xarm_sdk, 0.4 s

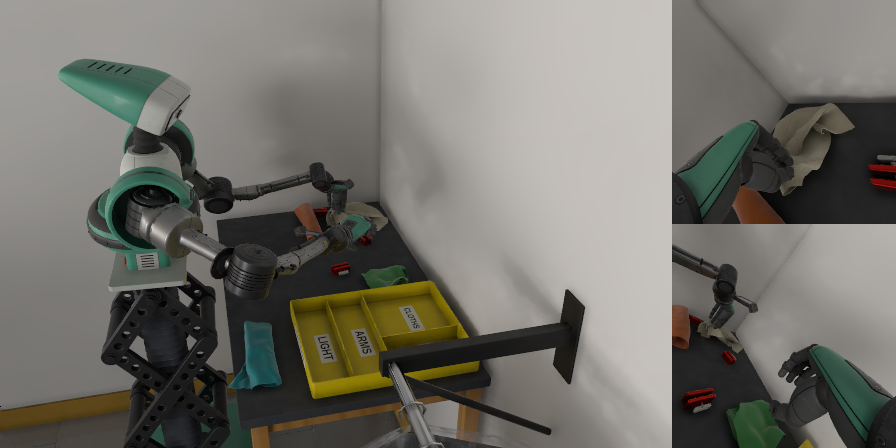R 544 -12 180, 35 45 -82, 52 63 58, 36, tips 15 21 124, 21 72 126, 4 72 125, -13 73 122, -28 75 109. L 574 393 77, 8 11 -99, -59 -79 -13, 0, tips 14 -37 125, 20 -51 125, 4 -51 125, -12 -47 122, -27 -49 109. Base. Camera 205 -1562 1069, 16 87 -47, 98 -19 -3
right.set_servo_cartesian([544.3, -12.5, 180.2, 144.9, -0.8, 141.0])
right.set_gripper_position(318)
right.move_thumb(15.1, 21.5, 124.4)
right.move_index(21.2, 72.3, 125.6)
right.move_middle(3.6, 72.5, 125.2)
right.move_ring(-12.9, 73.1, 121.9)
right.move_little(-27.6, 74.6, 109.2)
left.set_servo_cartesian([573.7, 392.6, 77.0, -172.4, 0.2, -36.7])
left.set_gripper_position(0)
left.move_thumb(13.7, -36.5, 124.8)
left.move_index(19.6, -50.6, 125.5)
left.move_middle(3.5, -50.7, 125.5)
left.move_ring(-12.3, -47.1, 121.7)
left.move_little(-27.5, -49.2, 109.4)
base.move(0.0, 0.0, 0.0)

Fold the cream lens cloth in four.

right.set_servo_cartesian([544.6, -12.4, 179.9, 144.9, -0.8, 141.0])
right.set_gripper_position(320)
right.move_thumb(15.2, 21.3, 124.5)
right.move_index(21.2, 72.8, 125.6)
right.move_middle(3.6, 72.5, 125.1)
right.move_ring(-12.8, 73.1, 121.9)
right.move_little(-27.6, 74.7, 109.2)
left.set_servo_cartesian([586.9, 391.6, 153.4, -163.6, 0.2, -42.0])
left.move_thumb(16.5, -57.4, 117.1)
left.move_index(19.5, -38.7, 120.4)
left.move_middle(4.6, -46.0, 123.0)
left.move_ring(-12.2, -47.5, 121.9)
left.move_little(-27.4, -49.7, 109.4)
base.move(0.1, 0.0, 0.0)
